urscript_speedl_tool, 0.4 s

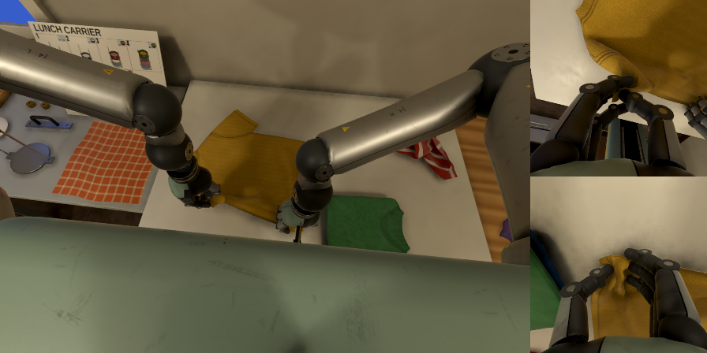R 83 656 165, -4 100 -1, -99 -4 12, 20, tips 0 -16 144, 23 17 147, 0 22 147, -23 17 147. L -166 578 216, 0 100 -1, 99 0 14, 0, tips 0 8 141, 23 12 140, 0 -7 149, -23 14 139. Base. Head 6 64. Camera 1495, 0 90 43, 100 0 0

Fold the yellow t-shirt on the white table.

speedl(in_tool([-0.002, -0.008, 0.001, 0.00, 0.00, 0.00]), a=5) # right
rq_move(97) # right
set_thumb([0.000, -0.037, -0.004]) # right
set_index([0.000, 0.022, -0.001]) # right
set_middle([0.000, 0.033, -0.005]) # right
set_ring([0.000, 0.029, -0.004]) # right
speedl(in_tool([-0.001, 0.000, 0.000, 0.00, 0.00, -0.02]), a=5) # left
rq_move(255) # left
set_thumb([0.000, 0.000, 0.000]) # left
set_index([0.000, 0.000, 0.000]) # left
set_middle([0.000, 0.000, 0.000]) # left
set_ring([0.000, 0.000, 0.000]) # left
set_base([0.000, 0.000, 0.000])
set_head([0.00, 0.00])
